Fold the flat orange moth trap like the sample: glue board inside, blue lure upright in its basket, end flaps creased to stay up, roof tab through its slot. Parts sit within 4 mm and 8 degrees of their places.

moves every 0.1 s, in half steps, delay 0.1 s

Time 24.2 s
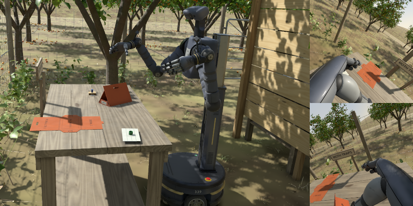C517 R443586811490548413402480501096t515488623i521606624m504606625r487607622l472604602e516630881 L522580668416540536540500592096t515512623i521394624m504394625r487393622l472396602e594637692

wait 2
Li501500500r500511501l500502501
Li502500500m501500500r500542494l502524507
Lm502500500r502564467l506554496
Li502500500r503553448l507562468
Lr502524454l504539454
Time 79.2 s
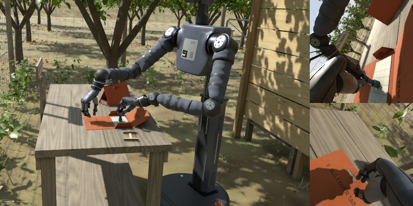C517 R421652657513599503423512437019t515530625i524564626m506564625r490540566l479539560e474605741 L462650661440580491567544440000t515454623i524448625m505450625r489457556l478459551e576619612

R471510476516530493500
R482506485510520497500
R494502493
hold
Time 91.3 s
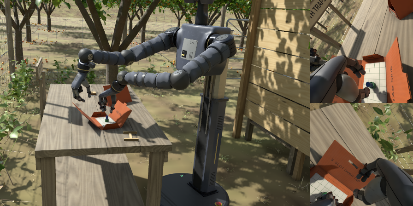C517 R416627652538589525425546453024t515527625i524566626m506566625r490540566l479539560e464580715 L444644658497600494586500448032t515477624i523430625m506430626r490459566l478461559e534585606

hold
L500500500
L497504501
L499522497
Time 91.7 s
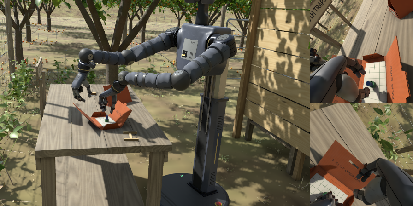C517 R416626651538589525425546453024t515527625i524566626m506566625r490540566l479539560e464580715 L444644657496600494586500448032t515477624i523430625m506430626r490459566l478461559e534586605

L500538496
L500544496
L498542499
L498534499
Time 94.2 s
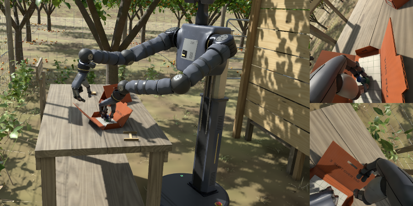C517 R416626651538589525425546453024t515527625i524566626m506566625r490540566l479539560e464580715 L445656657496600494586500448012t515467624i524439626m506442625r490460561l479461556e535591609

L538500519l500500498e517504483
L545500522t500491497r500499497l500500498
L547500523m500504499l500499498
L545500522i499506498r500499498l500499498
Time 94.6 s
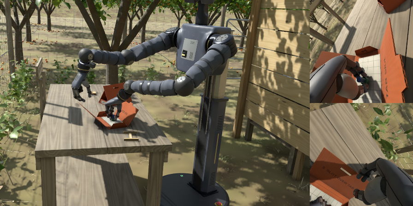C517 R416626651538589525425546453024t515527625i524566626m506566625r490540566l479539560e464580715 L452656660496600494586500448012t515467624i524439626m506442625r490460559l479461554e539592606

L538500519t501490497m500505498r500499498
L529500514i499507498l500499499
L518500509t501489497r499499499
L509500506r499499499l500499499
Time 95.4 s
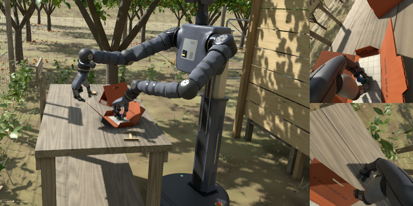C517 R416627651538589525425545452024t515527625i524566626m506566625r490540566l479539560e464580715 L461656665496600494586500448011t515467624i524439626m506443625r490458556l478458551e544595603

R530550477 L490496492
R522530498 L487498490502502501500
R518520509 L489500496
R513514511 L493502497
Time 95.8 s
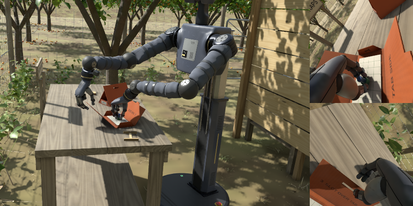C517 R422636648538589525425545452024t515527625i524566626m506566625r490540566l479539560e467585713 L459655663494600496585503447011t515467624i524439626m506443625r490458556l478458551e544595603

R507506505 L498502499
L501504498
L500504500
L500504500
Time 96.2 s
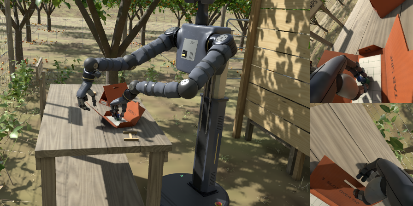C517 R423637649538589524425545452024t515527625i524566626m506566625r490540566l479539560e468587715 L458656663494600496585503447011t515467624i524439626m506443625r490458556l478458551e543595603

hold
hold
hold
hold
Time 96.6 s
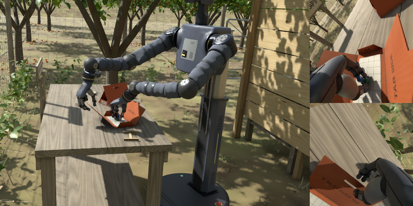C517 R423637649538589524425545452024t515527625i524566626m506566625r490540566l479539560e467587715 L458656663494600496585503447011t515467624i524439626m506443625r490458556l478458551e543595603

R502502501t500507500i500494500m500495500 Lt500495499i499504499m500502499
R501502503 Lt500501500i500501500m500501500
Rt500507500i500494500m500495500 L500498500t500501500i500498500m500498500
Rt500506500i500493500m500495500 L500494500t500502500i500497500m500497500
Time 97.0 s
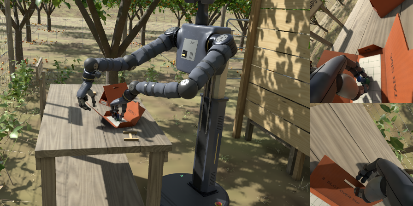C517 R423638649538589524425545452014t515532625i524561626m506562625r490540566l479539560e468587716 L458656663494600496585503447013t515469624i524439626m506442625r490458556l478458551e543595603

Rt500505500i500494500m500495500 L502484501t500503500i500496500m500496500
Rt500505500i500493500m500495500 L502474501t500505500i500495500m500492500r500501502l500501501
Rt500506500i500494500m500495500 L501462503t500504500r500502506l501503503
Rt500506500m500495500 L503454503t500502500r500501505l501502505
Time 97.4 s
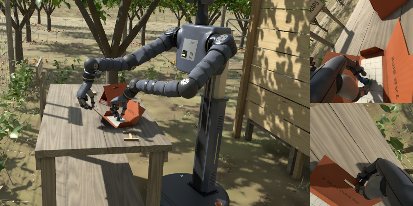C517 R423638649538589524425545452002t515538625i524555626m506557625r490540566l479539560e468588716 L459652663494600496585503447023t515473624i524434626m506436625r490458557l478459551e543594602

Rt500502499i499498499m500495500 L510452506r500501503e495478485
R502500501t500506498i498494498m500499499 L516458508r500500502l500500502
Rt501511496i498492497m500499498r500500497l500500498 L510474506r500500502l500499503
Rt501513496i499495498m500499498 Lm501500500r500500502
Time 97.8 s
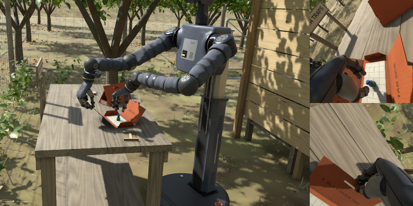C517 R423638649538589524425546452000t515537626i524552626m506552626r490540566l479539560e468588716 L460644665494600496585503447026t515474624i524432626m506433625r490460561l478461556e543590600

Rt501512496l501500497 Lr500500502
Ri499497499r500500497 L500500500r500500502l500500502
Rl501501498 L506496496499500502500t500496500i500505500m500504500r500500503l501501502
Rr500500497l500500498 L535478482497504512500t500495500i500506500m500505500
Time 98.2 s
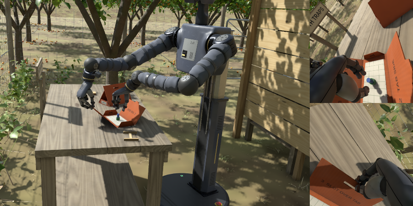C517 R423638649539589525425546452000t514538625i524551626m506552624r490540562l479539556e468588716 L461643665494600496585503447026t515474624i524432626m507433625r490459564l478460559e543590599

L566458468497510525500t500495500i500506500
Rt502511497r500500497l500500498 L582452472497512531500t500496500i500507500m500505500
L582458489496512533500t500496500i500506500m500505500
R500500500 L574468514494512532500t500496500i500507499m500505500
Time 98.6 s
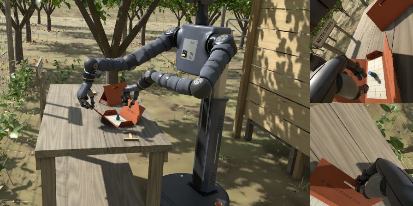C517 R424638649538589525425546452000t514538625i524552626m506553624r491540559l479540554e468588716 L474634660476597494580516442013t515468624i524440626m507439625r490460566l479461560e556590590

Rr499501499l500501499 L566478534494512532500t500496500i500507499m500505500
L561488554494514532500t500495500i500506500m500505500
L555498569495514535500t500495500i500504500m500505500
Rr500502499l500501499 L544510580495512535500t500495500m500505500e538566545
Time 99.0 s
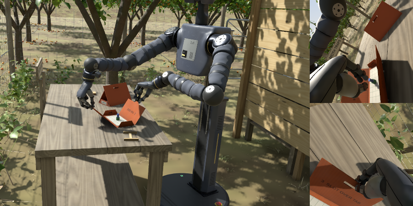C517 R423638649539589525425546452000t515538625i524552626m506553624r490541558l478541553e468588716 L487630668453588493568531433001t515463624i524448626m507446625r490460566l479461560e570597588

L533522581494512532500t500495500
L515530566495510528500t500497499i499502499m500502499
L502536544498508523500t501491497i499504499m499504498r500500498l500500498
L493538519498506516500r500500497l501500497
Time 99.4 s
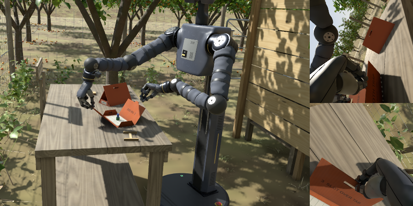C517 R423638649538589525425546452000t515538625i524552626m506553624r490543557l478542552e468587716 L491634683434575495554542427000t515459625i524450625m507449625r490460566l479461560e578610599

L489536500497506512500t500496498i499502499m500502499
L492524493t500497499i499502499r500500497l500500497
Lr500500497
Lr500499498l500499498
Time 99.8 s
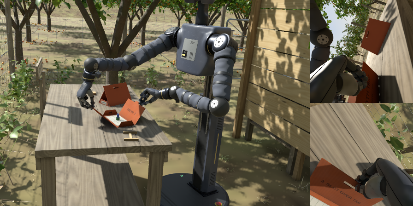C517 R423638649538589525425546452000t515538625i524552626m506553624r490543557l478542552e468587716 L490640684429570496549545425000t515459624i523450625m506450625r490460563l479461557e582614602

hold
L497500501r500499499
R504496501499500502500 L482498508499494502500
R509490506498502506500 L465494512499490502500
R516484513496502509500 L460490504
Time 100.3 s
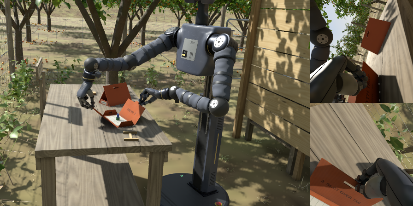C517 R424637649538589524425545452000t515538625i524552626m506553624r490543557l478542552e468588716 L488640685428570495550545426000t515459624i523450625m507450625r490459560l479460555e581615604

R524478516495502513500 L462488487501500503500
R531474519492504516500 L464486477500504504500
R537474521490504520500e503534563 L463490473500504504500
R542476525489504522500 L461494474500504504500
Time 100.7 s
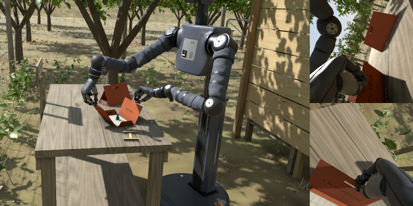C517 R428633652530593520420536452000t515539625i524552626m506553624r490543557l478542552e468594725 L480638683427568494550546427000t515459624i523450625m507450625r490459560l479460555e576614604

R545478528488504521500t503511497m500497499 L462500477500504504500
R545482528488504519500 L464504477499506504500
R543488528489504517500 L468510479499506504500
R541494522490504513500 L469514479
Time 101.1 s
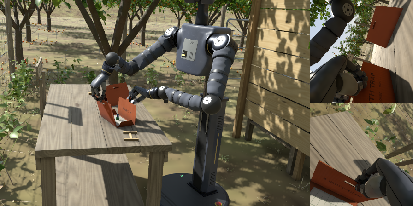C517 R436628657515598510414518452000t515540625i524552626m507553624r490543557l478542552e470601739 L472637678425566496546547425000t515459624i523450625m507450625r490459560l479460555e572611601

R537496521491502512500 L474516483501504503500
R531500519493502508500 L478516485501504503500
R524502516495502507500 L481518488501502503500
R517502511497502503500 L487518490499502502500
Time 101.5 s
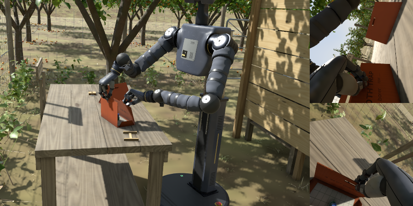C517 R444627662506600503412506453000t515540625i524551626m507553625r490543557l478542552e474606747 L466640674424565499542548423000t515459624i523450625m507450625r490459560l479460555e570610601

R512502507497502501500 L492516493499502502500
R507502503 L493510495
R506502502 L496506499t501494498i499503499m499503499
R504502501500500500500 Lt501490496i499505498m499505498l500500499
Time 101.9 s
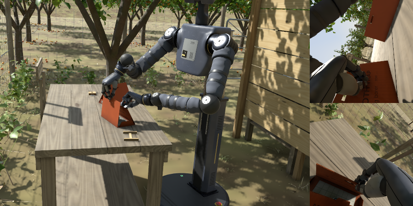C517 R447628664504600501411504454000t515539625i524551626m507553624r490543557l478542552e475607750 L464643672423564499541549423000t515459624i523450625m507449625r490459560l479460555e571612603

Lt502486495i498507497m499507497r500499498l500499498
Lt501488496i499506498m499506497r500499497
Lt502487495i498506497l500499498
Rt502508497i500498499 Lt502485494i498508497m499507496r500499498l500499498
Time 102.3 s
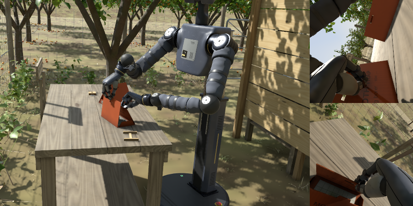C517 R447628664504600501411503454000t515539625i524551626m507553624r490543557l478542552e475608750 L464644672423563499541549423000t515457624i524450625m506450625r490458559l478459553e571612603

R507502503501496498500t501503499i500499500m500499500 L498502499500498500500m500507496r500499498
R514502508504492495500t500499500i500501500m500501500 L496504499500494500500
R512500509508486490500t500499500i500504501m500503500
R506498507510480487500t500498500i501508502m500504500 L500504500t501493498i498504499m500503499r499499498l500499498
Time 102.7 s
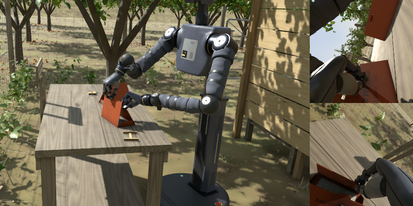C517 R449628665505600502413505452000t514538625i524551626m507553624r490543557l478542552e475608751 L463644672423563498542549424000t515456623i524451625m506451624r490457556l478458551e571613604

R502498505513474484500t500497499m500505500 L499502497t500499500i499501500m500501500r499500499l500500499
R500500504514470482500t501492499i499510498m500510501r500500503l500499502 Lt501499499m499500500r500501501l501501501
R502500505514470482500t501493499i500513498m500507501r500500504l501497503 L498500499t501499499i500501499r500502504l501502503
R504500506514472482500t500496500i499511496m500504501r500498506l500499503 Lt501496498i500502499m500502499r500501505l501502504
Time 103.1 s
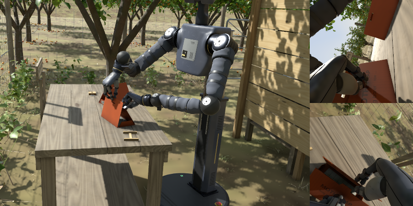C517 R450628666515598513424520438010t515534625i524558628m507559625r490543558l478541552e472604750 L463644672423564497543549424000t515458624i524450626m506450625r490457555l478458550e571613604

R509500506513474484500i500511497r500499504 Lt501489496i499505498m500505498
R509502506512476485500i500505498l500500502 Lt502482494i498506497m500508496r500499500l501500500
R507502505509482488500i500498501r500500502 Lt502488496i499503498m500505497r500499497l500499498
R505502504505490493500i500493502 Lt502488496
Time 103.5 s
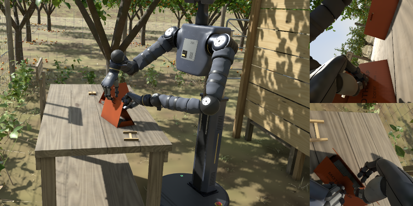C517 R452628668523594526441535427023t515530625i524571623m507564626r490541563l478540556e469601747 L463644672423563497543549424000t514458624i523453625m506451625r490458560l479460554e571613604

R503502503501496496500l500500502 Lt502491497i499502499m499503498
Ri500495500r500499501 Lt501494498i499500499m499502499
Ri500496500r500499501 Lt501495499r500501502l501501501
Ri500496500r500499501l501500501 Lt501494498l501501502
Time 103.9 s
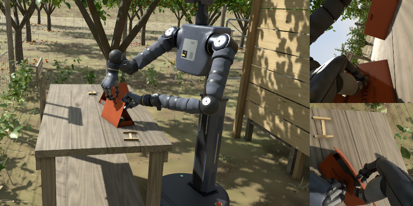C517 R452628669525592529446538425020t515530625i524565625m507563626r490541565l478539558e469601747 L463644672423563497543549424000t514458624i523453625m506451624r490458557l478459552e571613604

R502500501l501500501 Lr500500501l501500501
R507502503 L499500497t502492497i500501499m500503499
R510502506 L497500497t502490497i500502499m500504499r500499499l500499499
R512504507 Lt502491497r500499498
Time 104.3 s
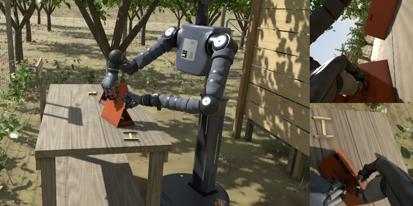C517 R453628669525592529446538425018t515530625i524563626m507563626r490540566l479539559e469601747 L463644672423564497543549424000t514458624i523452625m506450625r490458559l479459553e571613604

R510504506 Lt501494499i500500499m500502499r500500499
R509504506 L499498502t501496499i500499500m500501499r500501501l500501501
R509504506 Lt501495498r500501503l500501502
R509504506 L500498500t501494498i499500500m500502499r500501503l501501503
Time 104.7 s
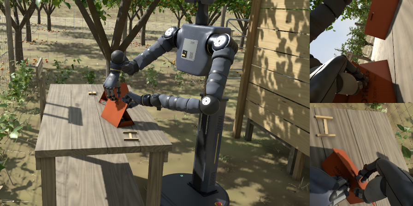C517 R455629670524593529445538425018t515530625i524563626m507563626r490540566l479539559e470602749 L463644672423563497543549424000t514458624i523452625m506451625r490458558l478459553e571613604

R509504504 Lt501491497i499502499m500503498
R507504503 L500498500t502487495i499504498m499505497r500500499l501500500
R507506505 L502498501l500499498
R507506505 Lt502487495r500499498
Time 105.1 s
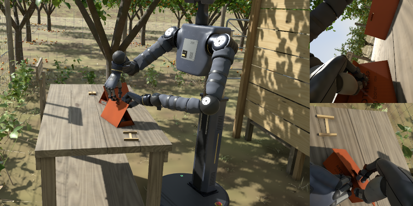C517 R456630671524593529445538425018t515530625i524563626m507563626r490540566l479539559e471603750 L463644672423563497543549424000t514458624i523452625m506450625r490459561l479460555e571613604

R507506503i499499499 Lt502487495m500506497r500499498l500499498
R506506502
Ri500500499
hold
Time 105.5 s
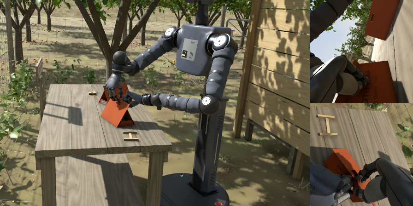C517 R457630671524593529445537425018t515530625i523562625m507563626r490540566l479539559e471603750 L463643672423563497543549424000t514457624i523453625m506451624r490458558l479459553e571613604

Lt502488496m500505498
Ri500500501
Lt501493497i500500499m499502499r499499498l500499498
Lt500499500i501497501m499499501r499500499l500500499
Ri501500501 Lt500499499r500501502l500501502
Lt500498499r500502504l501502504
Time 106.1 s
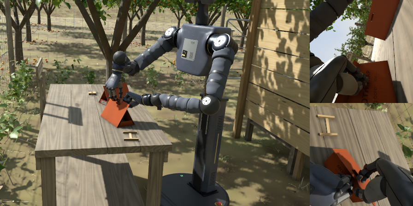C517 R457630672524593528445537425018t515530625i523563625m507563626r490540566l479539559e471603751 L463644672423564497543549424000t514459624i524452625m506450625r490457557l478458551e571613604

Ri501501501m500501500 Li500499500r500501504l501501504
R499500508t500494500i501507500m500506500 L518486492t501500500i501495501m500497500l501501502
R491490518i501508500 L543466483t500508501i502489502m501489501r500501503l500501502e528476462
R480474524502500501500 L564448478t501515501i501482501m501483501r500502503l500501504e540466447
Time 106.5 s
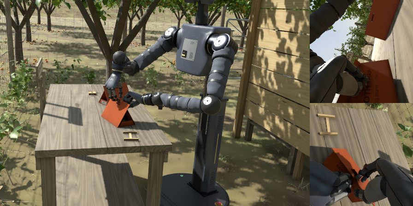C517 R457630673525592529445538425024t514527625i524566626m507566626r490540566l479539559e471603751 L466642671423564497543549424000t514459624i524451625m506449625r490459561l479460556e572612603

R471464530i499501500 L574442475t501516500i501482500m501484500r500501503e551462447
R464456537 L577442474i499487499r500500502l500500502e556460449
R456448547 L575442473i499493499r500500502l500500501e558458452
R454444553e475458537 L554460483r500500502e543470467
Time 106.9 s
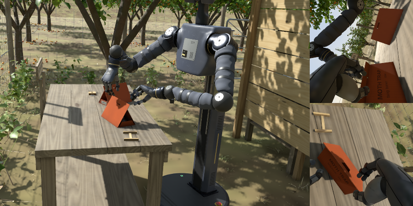C517 R450622680524592530445538426030t514524625i524569626m507569626r490540566l479539559e468599755 L482630665423563497543549424028t515475624i524433626m507431625r490460565l478461559e583604592

R452442552e469444546 L522484494
R465460536e479456532 L503498499l501500500
R483484515
hold
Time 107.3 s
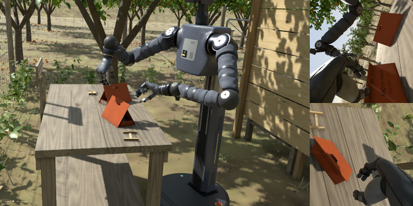C517 R441612689524592530445538426030t514524625i523569626m507569626r490540566l479539559e463590763 L487626664423564497543549424030t515476624i524431626m507431625r490460566l479461560e588600588

hold
R503500499
hold
L499500502
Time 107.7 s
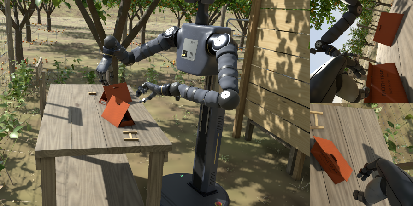C517 R442612689524592530445538426030t514524625i523569626m507569626r490540566l479539559e463589763 L487626664423564497543549424030t515476624i524431626m507431625r490460566l479461560e588600588

hold
hold
hold
hold
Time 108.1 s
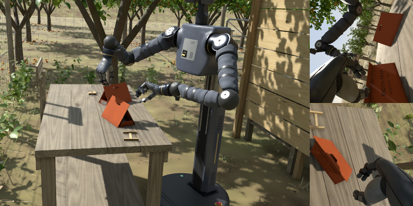C517 R442612689524592530445538426030t514524625i523569626m507569626r490540566l479539559e463589763 L487626664423564497543549424030t515476624i524431626m507431625r490460566l479461560e588600588

hold
hold
hold
hold
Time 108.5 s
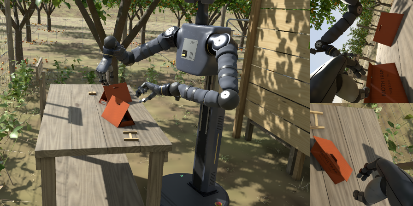C517 R442612689524592530445538426030t514524625i523569626m507569626r490540566l479539559e463589763 L487626664423564497543549424030t515476624i524431626m507431625r490460566l479461560e588600588

done
